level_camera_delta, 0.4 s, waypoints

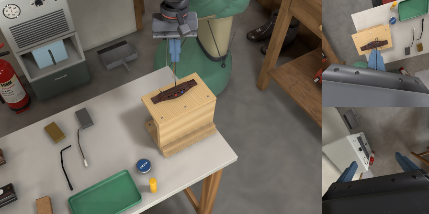R -557 728 1345, 0 100 0, 36 0 -93, 110. L 15 680 652, 0 98 -17, -100 0 -1, 0. Camera 1867, -3 81 58, 100 3 0

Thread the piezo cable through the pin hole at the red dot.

R500500500500500500500 L500507500500500500499
